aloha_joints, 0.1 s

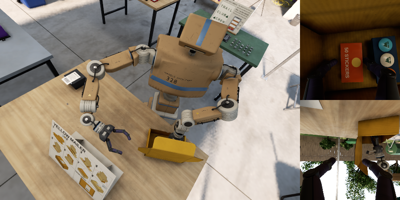R joints 87 55 -111 69 1 55 -16, 533 -264 183, 29 91 -31, -95 31 0, 68, tips 0 -45 146, 0 40 147. L joints 98 -9 -121 80 -58 -7 -93, 449 35 19, 31 -2 -95, -6 -100 0, 65, tips 0 42 146, 0 -40 147. Torso joints 475. Base. Camera 711 -207 952, -54 3 -84, -16 98 15
[1.716, -0.149, -2.115, 1.401, -1.015, -0.114, -1.623, 0.52, 0.000, 0.042, 0.146, 0.000, -0.040, 0.147, 1.518, 0.961, -1.930, 1.208, 0.012, 0.958, -0.280, 0.54, 0.000, -0.045, 0.146, 0.000, 0.040, 0.147, 0.475, 0.000, 0.000, 0.000]

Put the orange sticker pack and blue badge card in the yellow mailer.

[1.714, -0.148, -2.118, 1.396, -1.012, -0.112, -1.628, 0.55, 0.000, 0.042, 0.146, 0.000, -0.044, 0.147, 1.518, 0.961, -1.930, 1.207, 0.011, 0.958, -0.279, 0.50, 0.000, -0.041, 0.146, 0.000, 0.033, 0.146, 0.475, 0.000, 0.000, 0.000]
